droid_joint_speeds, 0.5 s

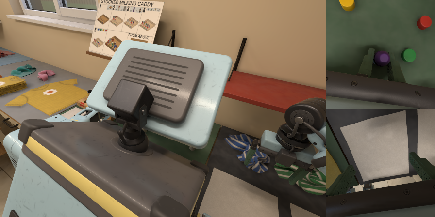R joints 158 71 -90 124 -62 109 -122, 373 -327 204, 0 0 -100, 0 -100 0, 110. L joints 117 24 -82 104 -128 82 67, 599 38 43, 56 -13 -82, -22 -98 1, 26. Torso joints 285. Base. Camera -35 -173 607, 72 39 -57, 50 -86 5

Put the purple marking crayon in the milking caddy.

[0.00, 0.00, 0.00, 0.00, 0.00, 0.00, 0.00, 0.00, 0.12, 0.12, 0.13, 0.12, 0.18, 0.14, -0.04, 0.99, 0.000, 0.000, 0.000, 0.000]
